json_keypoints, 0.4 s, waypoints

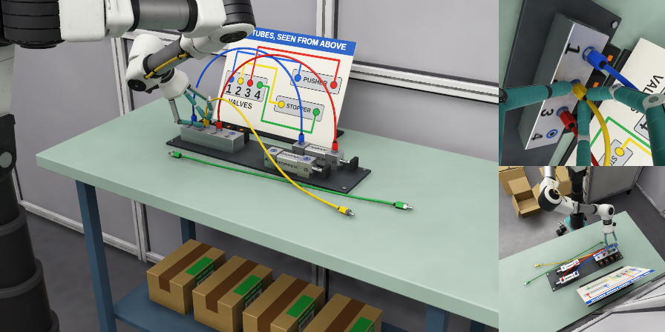R 645 -120 81, 59 -15 -80, 77 -19 61, 15, tips 0 -19 199, 7 9 199, -9 8 199. Base. Camera -763 -1052 759, 78 44 -44, 48 -88 -3
{"arm": {"points": [574.9, -102.2, 176.8, 631.8, -116.8, 70.6, 659.0, -123.5, 92.0], "thumb": [0.0, -19.5, 199.4], "index": [6.6, 8.6, 199.1], "middle": [-8.8, 8.0, 199.1]}, "base": [0.0, 0.0, 0.000]}

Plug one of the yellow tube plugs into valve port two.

{"arm": {"points": [573.6, -101.6, 171.8, 634.1, -117.3, 68.8, 651.2, -121.5, 81.8], "thumb": [0.0, -20.3, 198.9], "index": [-5.1, 0.3, 194.8], "middle": [4.7, -0.1, 194.6]}, "base": [0.0, -0.2, 0.000]}
